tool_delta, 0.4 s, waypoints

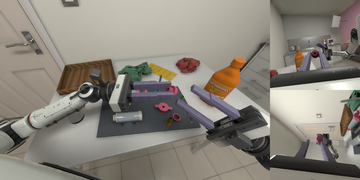R 145 212 182, -81 -33 48, -37 93 2, 50. L 99 216 214, 98 -15 -11, -10 1 -99, 32. Base. Head 14 45. Camera 1361, 0 71 70, 100 0 0

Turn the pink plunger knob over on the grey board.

R500500500 L523507499504515500468 B500500500
